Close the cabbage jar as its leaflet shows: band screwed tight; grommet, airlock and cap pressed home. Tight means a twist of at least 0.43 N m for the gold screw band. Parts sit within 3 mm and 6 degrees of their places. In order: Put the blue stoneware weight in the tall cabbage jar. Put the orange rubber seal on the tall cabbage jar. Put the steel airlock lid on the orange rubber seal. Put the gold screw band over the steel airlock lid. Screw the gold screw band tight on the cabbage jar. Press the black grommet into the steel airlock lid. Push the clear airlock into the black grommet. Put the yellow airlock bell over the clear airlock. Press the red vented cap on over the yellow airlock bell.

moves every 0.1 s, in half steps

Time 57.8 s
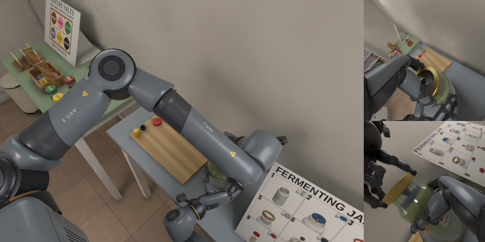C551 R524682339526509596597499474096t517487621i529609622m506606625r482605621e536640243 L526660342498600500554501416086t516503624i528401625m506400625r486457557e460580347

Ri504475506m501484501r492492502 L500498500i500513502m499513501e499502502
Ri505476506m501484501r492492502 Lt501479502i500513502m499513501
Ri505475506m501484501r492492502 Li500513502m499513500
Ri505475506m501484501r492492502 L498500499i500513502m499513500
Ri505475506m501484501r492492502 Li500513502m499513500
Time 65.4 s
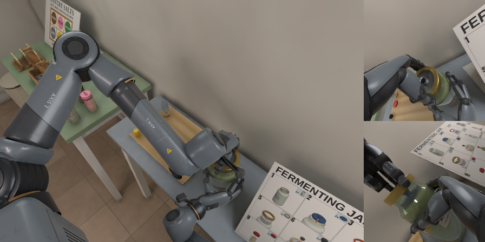C551 R524682339526508596597500474096t517486621i529610622m506605625r482605621e536640243 L525661341499600502437501422087t516501624i529398625m506399625r487459558e438577361

Ri506475506m501485501r491492502 L497504500497608500500
Ri506475506m501485501r491492502 L497504500499608502500t502472500r500499499e425502521
Ri506475506m501485501r491492502 L497504500499602502500
Ri506475506m501485500r491492502 L499504502497580500500e474480497
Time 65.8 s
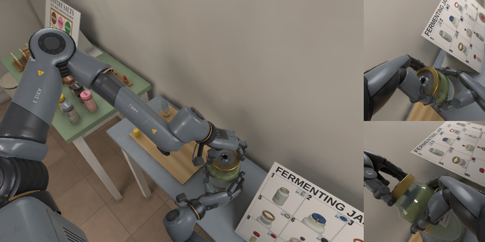C551 R524682339526509596597499474096t517486621i529610622m506606625r482605621e536640243 L524661342501600503401501487087t517501624i529397625m506398625r487458557e422577366

Ri506475506m501485500r491492502 L499504502496558502500
Rt500531503i506475506m501485501r491492502 L502504501497548503500
Ri506475506m501485501r491492501 L502504501499546502500
Ri506475506m501485501r491492501 L500502503502544501500e516486490
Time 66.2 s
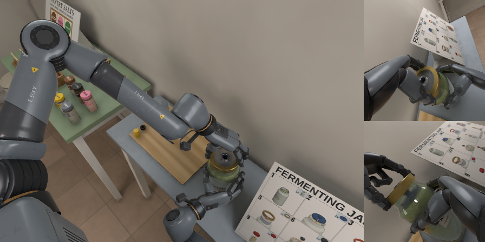C551 R524682339526508596597500474096t517486621i529610622m506605625r482605621e536640243 L524661342502600501403501524087t517501624i529397625m506398625r487458557e423571363

Ri506475506m501485501r491492501 L503504503502546501500e504526511
Ri506475506m501485501r491491502 L503504500500548503500e498562527
Ri506475506m501485501r491491502 L501504498500548503500e497572529
Ri506475506m501485501r491491502 L503504500499546502500
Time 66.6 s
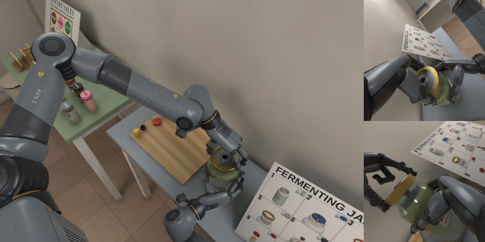C551 R524682339526508596597499474096t517486621i529610622m506606625r482605621e536640243 L524661342502600502415501552087t518502624i529398625m506399625r487458557e422581367

Ri506475506m501485501r491491502 L501504498499530502500e508544512
Ri506475506m501485501r491491502 L503504497500512503500
Ri506475506m501485501r491491502
Ri506475506m501485501r491491502
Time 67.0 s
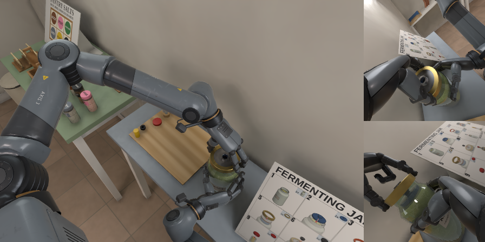C551 R524682339526508596597499474096t517486621i529610622m506605625r482605621e536640243 L524661342502600501422501563087t517502624i529398625m506399625r487458557e422586368

Ri506475506m501485501r491491502 L501500498500500500500
Ri506475506m501485501r491491502
Ri506475506m501485501r491491502
Ri506475506m501485501r491491502
Ri506475506m501485501r491491502 L500500500500500500500
Ri506475506m501485501r491491502
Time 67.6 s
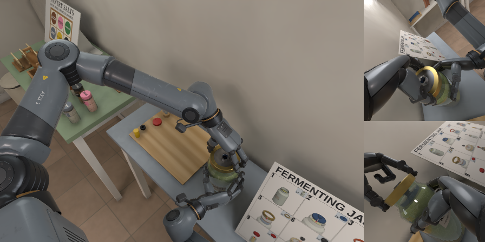C551 R524682339526508596597500474096t517486621i529610622m506605625r482605621e536640243 L524661343503600501422502563087t517501624i529398625m506399625r487458557e422586369

Ri506475506m501485501r491491502
Ri506475506m501485501r491491502
Ri506475506m501485501r491491502
Ri506475506m501485501r491491502 L501500498t500486501i500506502m500507501
Ri506475506m501485501r491492502 L503502497500498503500t499500500i500501500m500501500
Ri506475506m501485501r491492502 L503504497500496503500t500501500i500499500m500499500
Ri506475506m501485501r491492502 L501504498502496501500t500501501m500498500
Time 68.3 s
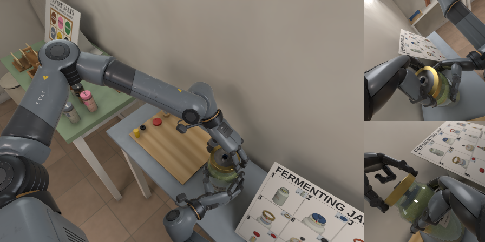C551 R524682339526508596597500474096t517486621i529610622m506605625r482605621e536640243 L524661342502600501421501562092t517505623i529396624m506398625r487458557e422586368

Ri506475506m501485501r491492502 L501502498500494500500t501500501i500498499m500497500
Ri506475506m501485501r491492502 L500500500500492500500t501500500i500498499m500497500
Ri506475506m501485501r491492502 L500502500502482501500t501505499m500497500r500501503
Ri506475506m501485501r491492502 L500500500502464501500t501506498r500501505e497458487
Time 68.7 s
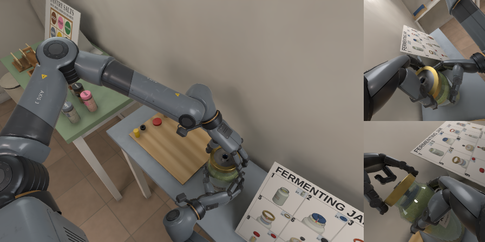C551 R524682339526508596597500474096t517486621i529610622m506605625r482605621e536640243 L524662342501600501415500552096t517510623i529394623m506394625r487459559e422584368

Ri506475506m501485501r491492502 L500500500500452500500t501507498r500501505
Ri506475506m501485501r491492502 L500498500501448498500t500503499r500501506e500452482
Ri506475506m501485501r491492501 L498500499500446500500t499500500
Rt500530503i506475506m501485501r491492501 L499500494498446499500r500500503e494498501
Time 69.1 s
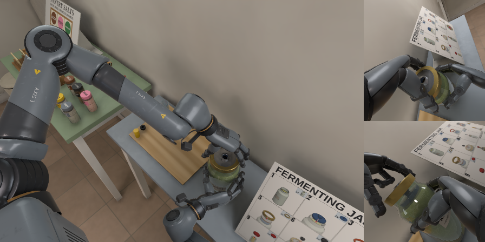C551 R524682339526509596597500474096t517486621i529610622m506605625r482605621e536640243 L524662342500600502401500515096t517514622i529394623m506394625r487460566e421575365

Ri506475506m501485501r491492501 L500500497498444499500
Ri506475506m501485501r491491502 L501500498500440500500r500500501
Ri506475506m501485501r491491502 L503500500501424498500e524520502
Ri506475506m501485501r491491502 L504500498501406498500
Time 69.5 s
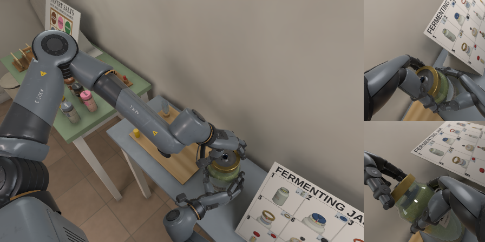C551 R524682339526508596597499474096t517486621i529610622m506605625r482605621e536640243 L524662342500600502407500464096t517513622i529394623m506394625r487460567e423579366

Ri506475506m501485501r491491502 L504500498501396498500e568502484
Ri506475506m501485501r491491502 L506498499501396498500
Ri506475506m501485501r491491502 L506498499502396501500e589494465
Ri506475506m501486501r491491502 L503500500502394501500
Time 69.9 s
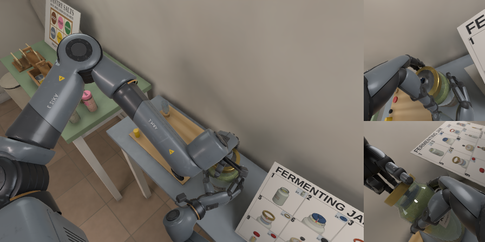C551 R524682339526508596597500474096t517486621i529610622m506605625r482605621e536640243 L525661342500600501460500408096t517513622i529394623m506394625r487460567e439579361

Ri506475506m501486501r491491502 L502500501502394501500e587508455
Ri507475506m501485501r491491502 L502500501502396501500
Ri507475506m501485501r491491502 L502498501502396501500
Ri507475506m501486501r491491502 L500502500500400503500e560518456
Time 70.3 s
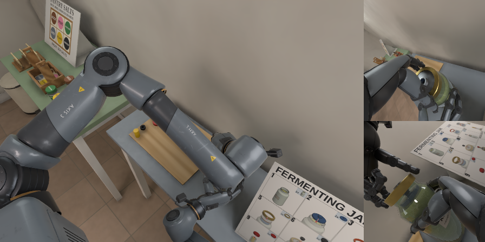C551 R524682339526508596597499474096t517486621i529610622m506605625r482605621e536640243 L525661342499600501536501407096t517513622i529394623m506394625r487460567e455583353

Ri507475506m501486501r491492502 L501500498499434502500
Ri507475506m502485501r491491502
Ri507475506m502486501r491492502 L498500499499496502500
Ri507475506m502486501r491492502
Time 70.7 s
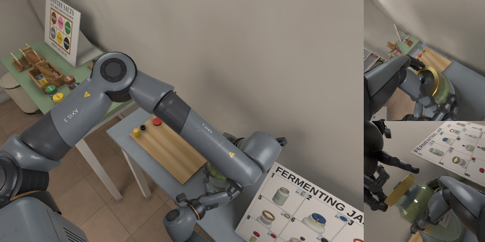C551 R524682339526508596597499474096t517486621i529610622m506605625r482605621e536640243 L525661342498600500554501416096t517513622i529394623m506394625r487460567e460584349

Ri507475506m502486501r491492502 Lt500495502i499506502m500502500
Ri507475506m502485501r491492502 Lt500490502i499510502m500507500
Ri507475506m502485501r491492502 Lt500487501m500511499
Ri507475506m502486501r491492502 Lt500494500i500501500m500511499
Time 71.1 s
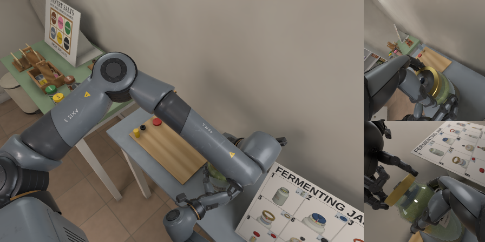C551 R524682339526509596597499474096t517486621i529610622m506605625r482605621e536640243 L525662342498600500554501416088t517505623i528400624m506400624r487460567e460584349

Ri507475506m502486501r491492502 Lt500495501i500504501m500501500
Ri507475506m502486501r491492502 Lt501480503i499511502m500507501r500500498
Ri507475506m502485501r491492501 Lt501465502i499519503m500515501r500500497
Ri507475506m502485501r491492501 Lt502461500i498522503m500519500r500500497
Ri507475506m502486501r491492501 L499500502500504500500t502462498i498523502m500520500r500500497
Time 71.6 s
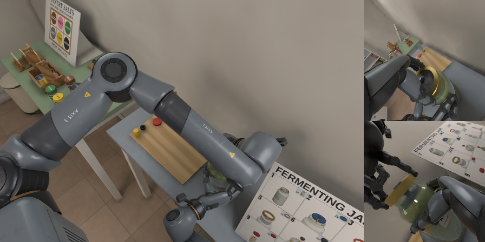C551 R524682339526509596597500474096t517486621i529610622m506605625r482605621e536640243 L525661342498600500554501416086t516502624i528400625m506399625r487460564e460584349

Ri507475506m502486501r491491502 L499500502500536500500i498523502r500500497e482482509
Ri507475506m502486501r491491502 L498502499500574500500r500500497
Ri507475506m502486501r491491502 L498500499500592500500r500500497
Ri507475506m502486501r491491502 L496500499497594500500e441480537
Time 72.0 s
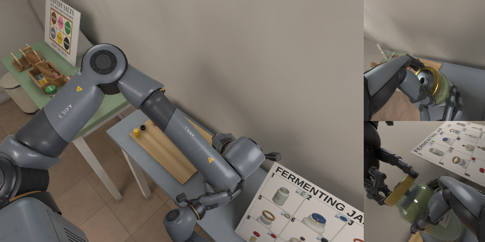C551 R524682339526508596597499474096t517486621i529610622m506605625r482605621e536640243 L525662342498600501511501401085t516502624i528401625m506400625r487460560e453580353

Ri507475506m502486501r491491502 L496502499497594500500r500499497
Ri507475506m502486501r491491502 L496502499498596499500
Ri507475506m502486501r491491502 L496502499497596500500e420494537
Ri507475506m502486501r491491502 L496502499497596500500t504461499r500499499
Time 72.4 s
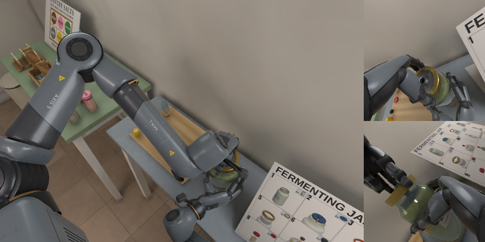C551 R524682339526508596597499474096t517486621i529610622m506605625r482605621e536640243 L525662342499600502443501418085t516502624i528401625m506400625r487459557e438577361

Ri507475506m502486501r491491502 L496502499497594500500
Ri507475506m502486501r491491502 L497502500497592500500e431504521
Ri507475506m502486501r491491502 L497504500497570500500
Ri507475506m502486501r491491502 L497504500497542500500
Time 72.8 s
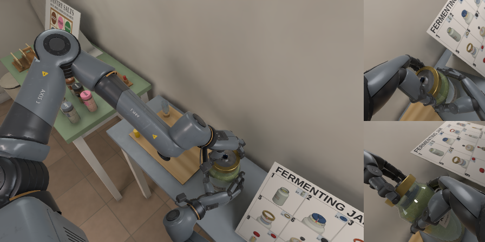C551 R524682339526508596597499474096t517486621i529610622m506605625r482605621e536640243 L524662342501600503405502468085t516502624i528401625m506400625r487458557e424578366

Ri507475506m502486501r491491502 L497506500496528502500
Ri507475506m502486501r491491502 L498508499497526503500
Ri507475506m502486501r491492502 L498508499499526502500
Ri507475506m502486501r491492502 L497508500499526502500
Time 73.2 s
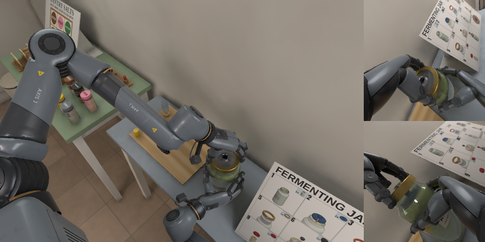C551 R524682339526508596597499474096t517486621i529610622m506605625r482605621e536640243 L524662342502600502401502489085t516502624i528401625m506400625r487458557e421578366

Ri507475506m502486501r491492502 L499508502497526503500
Ri507475506m502486501r491492502 L499508502497528503500
Ri507475506m502486501r491492502 L497508500500528503500e512478489
Ri507475506m502486501r491492502 L497508500500526503500e517472486
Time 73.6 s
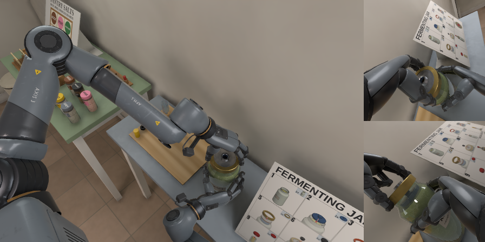C551 R524682339526508596597500474096t517486621i529610622m506605625r482605621e536640243 L524662342502600502401502510085t516502624i528401625m506400625r487458557e421574365

Ri507475506m502486501r491492502 L499508502499526504500e517474486
Ri507475506m502486501r491492502 L499508502500526503500e515488491
Ri507475506m502486501r491492502 L499508502500526503500e508504499
Ri507475506m502486501r491492501 L499508502500526503500
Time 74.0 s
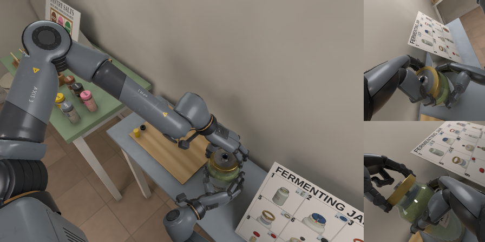C551 R524682339526508596597500474096t517486621i529610622m506606625r482605621e536640243 L524662342503600502405502530085t516502624i528401625m506400625r487458557e423572363

Ri507475506m502485501r491492501 L499508502499526504500
Ri507475506m502486501r491492502 L499508502499526504500
Ri507475506m502486501r491491502 L499508502500526503500
Ri507475506m502486501r491491502 L500508500500528503500
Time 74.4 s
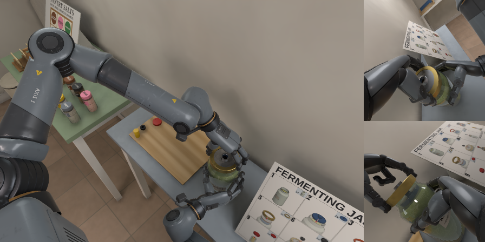C551 R524682339526508596597500474096t517486621i529610622m506606625r482605621e536640243 L524662342503600502413502548085t517503624i528401625m506400625r487458557e423577366

Ri507475506m502485501r491492502 L498508499499528504500
Ri507475506m502485501r491492502 L498508499499526504500
Ri507475506m502486501r491492502 L498508499499518504500
Ri507475506m502486501r491492502
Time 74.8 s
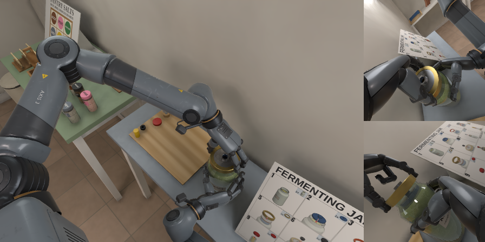C551 R524682339526508596597500474096t517486621i529610622m506605625r482605621e536640243 L524662342503600501422502563085t518503624i528401625m506401625r487458557e423583367

Ri507475506m502486501r491492502
Ri507475506m502486501r491492502
Ri507475506m502486501r491492501 Lt500469500i499517502m500515500r500499500
Ri507475506m502486501r491492501 L498506499500500503500t500488501i500506501m500506500r500499500
Ri507475506m502486501r491492502 L498506499500498503500t500501500i500499500m500499500r500501500
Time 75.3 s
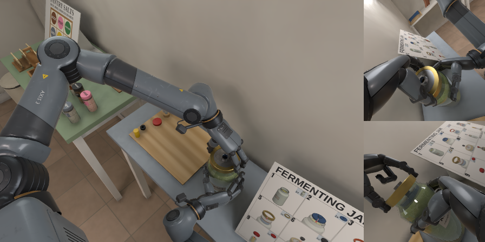C551 R524682339526508596597500474096t517486621i529610622m506606625r482605621e536640243 L524662342503600501422502563087t518504624i528400624m506400625r486457557e423583368

Ri507475506m502485501r491491502 L498504499500496503500t500501500i500499500m500499500r500501500
Ri507475506m502486501r491491502 L498502499500494503500t500501500i500499500m500498500
Ri507475506m502486501r491492502 L498500499500494503500t500501501i500500501m500498501
Ri507475506m502486501r491492502 L500498500499490502500t501504500i500500501m500495501r500500501e501484496
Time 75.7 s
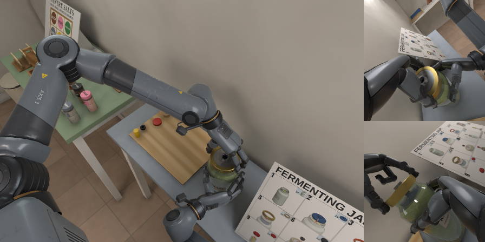C551 R524682339526508596597500474096t517486621i529610622m506605625r482605621e536640243 L524662342502600501420501559094t517507623i529397624m506397625r487458557e423582367

Ri507475506m502486501r491492502 L499500502500476500500t500507498i500496499m500496500r500501505
Ri507475506m502486501r491492502 L499500502502462501500t500506498i500496499r500501505
Ri507475506m502486501r491492502 L500500500502456501500t499503499m500499499r500501506
Ri507475506m502486501r491492502 L500500500500454500500t499500500r500501505e504458480
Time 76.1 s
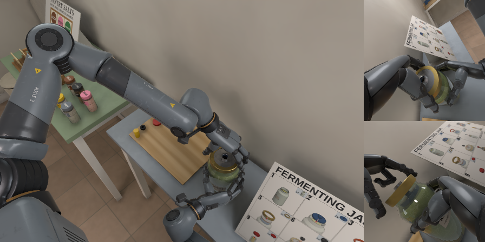C551 R524682339526508596597500474096t517486621i529610622m506605625r482605621e536640243 L524662342501600502406500535096t517514622i529393623m506393625r487460563e424574364

Ri507475506m502486501r491492501 L498500496500452500500i500501500e491494498
Ri507475506m502486501r491492501 L499500494500446500500r500500502
Ri507475506m502486501r491492502 L501500498498440499500
Ri507475506m502486501r491491502 L503500500500434497500r500500501
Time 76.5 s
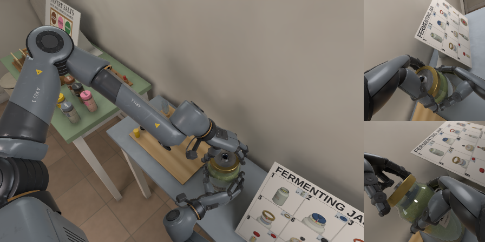C551 R524682339526508596597499474096t517486621i529610622m506605625r482605621e536640243 L524662342500600501400500493096t517513622i529394623m506393624r487460566e422576365

Ri507475506m502486501r491491502 L504500498501420498500
Ri507475506m502486501r491492502 L504500498501404498500e549510494
Ri507475506m502486501r491492502 L506498499501398498500
Ri507475506m502486501r491492502 L506498499501396498500e584494471
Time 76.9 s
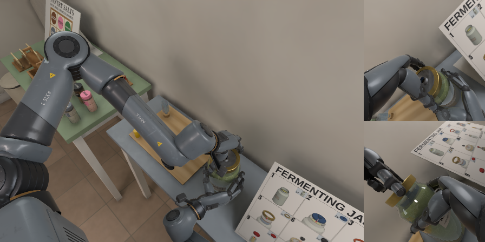C551 R524682339526508596597500474096t517486621i529610622m506605625r482605621e536640243 L525662342500600501429501429096t517513622i529394623m506393624r487460567e430579365

Ri507475506m502486501r491492502 L503500500502394501500
Ri507475506m502486501r491492502 L504498501502396501500e590502457
Ri507475506m502486501r491492502 L503500500502396501500
Ri507475506m502486501r491492501 L503500500502396501500e578516453
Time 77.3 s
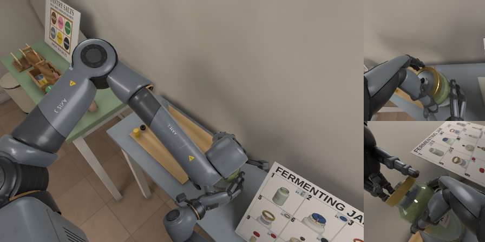C551 R524682339526508596597500474096t517486621i529610622m506605625r482605621e536640243 L525662342500600501500501400096t517513622i529394623m506393624r487460567e448580357

Ri507475506m502486501r491492501 L502502501500396503500
Ri507475506m502486501r491492502 L500500500500402503500e557514456
Ri507475506m502486501r491491502 L500500497499438502500
Ri507475506m502486501r491491502
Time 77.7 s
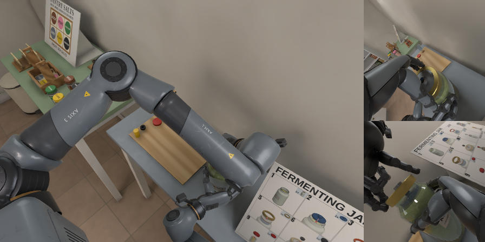C551 R524682339526508596597500474096t517486621i529610622m506605625r482605621e536640243 L526662342499600500554501416096t517513622i529394623m506393624r487460567e460583349

Ri507475506m502486501r491492502
Ri507475506m502486501r491492502
Ri507475506m502486501r491492502 L500500500500500500500t500496501i500502501m500501500
Ri507475506m502486501r491492502 Lt500491502i499510502m500507500
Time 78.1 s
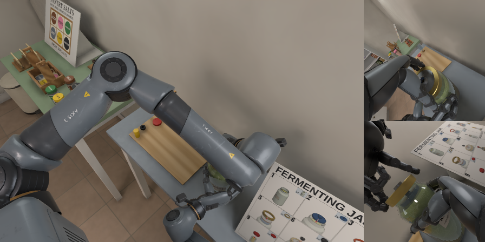C551 R524682339526509596597500474096t517486621i529610622m506605625r482605621e536640243 L525662342499600500554501416096t517511622i529395624m506394624r487460567e460583349

Ri507475506m502486501r491492502 Lt500486501m500512500
Ri507475506m502486501r491492502 Lt500490501i500503501m500512500
Ri507475506m502486501r491492501 Lt501491503i500504501m500502500
Ri507475506m502486501r491492501 L500502500t501478504i499513502m500509501r500500497
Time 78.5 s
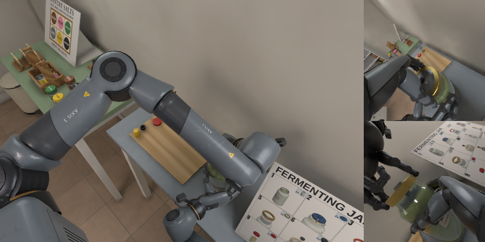C551 R524682339526509596597500474096t517486621i529610622m506605625r482605621e536640243 L525662342499600500554500416089t517505624i529400625m506399624r487460566e460583349

Ri507475506m502486501r491492502 Lt501465502i498521503m500517501
Ri507475506m502486501r491491502 L500500500500508500500t501463501i499521502m500518500r500500497
Ri507475506m502486501r491491502 L500504500500518500500t502462500i498523501m500520499r500500497
Ri507475506m502486501r491492502 L500504500500526500500r500500497
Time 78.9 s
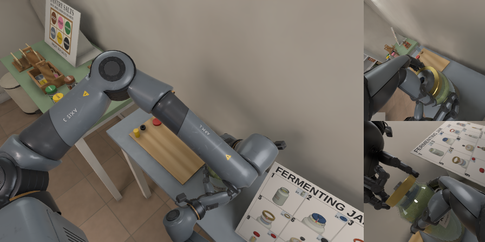C551 R524682339526508596597499474096t517486621i529610622m506605625r482605621e536640243 L525662342498600500549501413086t517503624i528401624m506401624r487460563e460583349

Ri507475506m502486501r491492502 L500506500500530500500r500500497
Ri507475506m502486501r491492502 L502506501500526500500r500500497
R502500501500500500500i507475506m502486501r491492502 L502500501500498500500
Ri507475506m502486501r491492502 Lt497463500r500499498
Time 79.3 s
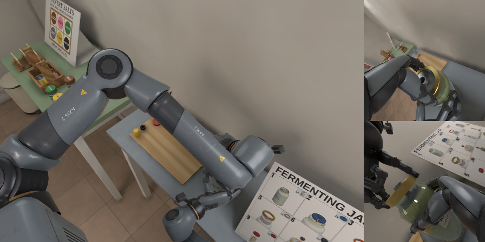C551 R524682339527508596596500473096t517486621i529609622m506605625r482605621e536640243 L525662342498600500542501409086t517503624i528401624m506401624r487460559e458582350

Ri507475506m502486501r491492501
Ri507475506m502486501r491492501
Ri507475506m502486501r491492501 Li499523502r500499499
Ri507475506m502486501r491492502 Lt500467501i499520502m500518500
Ri507475506m502486501r491491502 Lt500485502i500509502m500508501
Ri507475506m502486501r491491502 L500500500t500501500i500499500m500500501r500501501
